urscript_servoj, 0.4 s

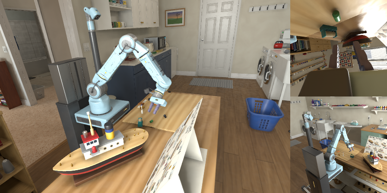R joints -7 37 6 112 -70 82 -49, 481 -38 930, -23 -70 -68, 95 -32 1, 32. Torso joints 506. Base. Camera 840 -836 1390, -40 83 -39, 91 41 -6
servoj([-0.1204, 0.6484, 0.1132, 1.9569, -1.2234, 1.4280, -0.8591])
rq_move(143)
set_torso([0.506])
set_base([0.000, 0.000, 0.0000])

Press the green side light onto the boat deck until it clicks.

servoj([-0.1424, 0.7163, 0.1349, 1.9728, -1.2258, 1.3435, -0.7564])
